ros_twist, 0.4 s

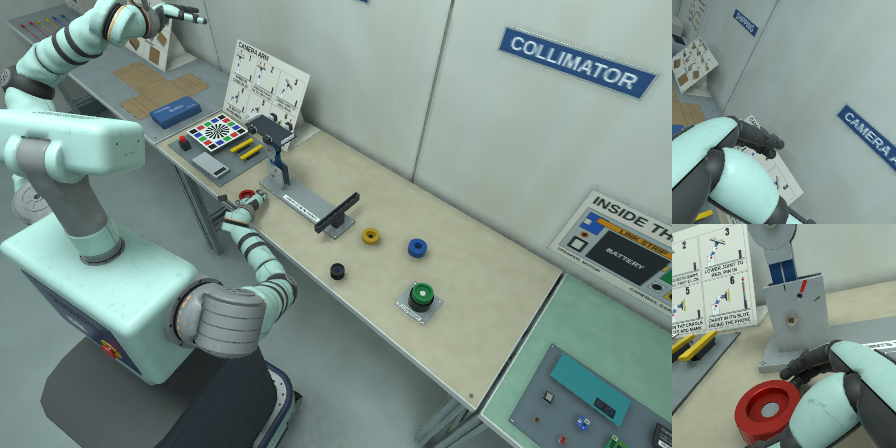R 530 174 25, 37 76 -53, 90 -44 0, 65, tips 13 1 104, 18 79 105, 4 77 105. L 558 212 594, 77 -57 -27, -55 -82 16, 81, tips 13 10 103, 18 -89 104, 3 -89 105. Base. Camera -81 -520 955, 55 31 -78, 49 -87 0

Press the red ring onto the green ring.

right_twist: {linear: {x: 0.003, y: 0.006, z: -0.002}, angular: {x: 0.00, y: 0.00, z: 0.00}}
right_gripper: {position: 0.048}
right_thumb: {thumb_x: -0.002, thumb_y: 0.012, thumb_z: -0.001}
right_index: {index_x: 0.000, index_y: -0.020, index_z: 0.002}
right_middle: {middle_x: 0.000, middle_y: -0.011, middle_z: 0.000}
left_twist: {linear: {x: 0.000, y: 0.000, z: 0.000}, angular: {x: 0.00, y: 0.00, z: 0.00}}
left_gripper: {position: 0.081}
left_thumb: {thumb_x: 0.000, thumb_y: 0.000, thumb_z: 0.000}
left_index: {index_x: 0.000, index_y: 0.000, index_z: 0.000}
left_middle: {middle_x: 0.000, middle_y: 0.000, middle_z: 0.000}
cmd_vel: {linear: {x: 0.000, y: 0.000}, angular: {z: 0.000}}
